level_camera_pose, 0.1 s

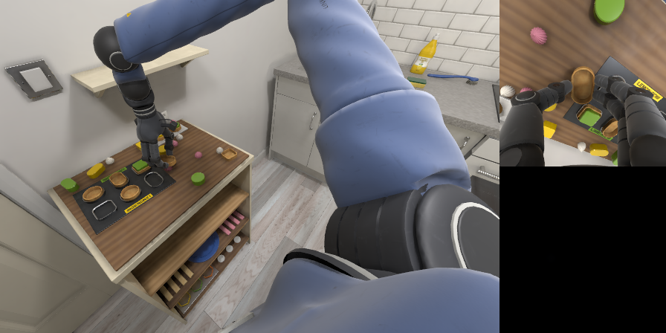R -305 490 530, 0 100 1, -20 1 -98, 36, tips 0 -30 176, 15 29 178, -15 29 178. Base. Camera 563, 0 71 70, 100 0 0
R424623383500600501480501402036t500500500i500500500m500500500 B500500500

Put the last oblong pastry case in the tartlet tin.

R420622376501600501464501407021t500510497i500492498m500491498
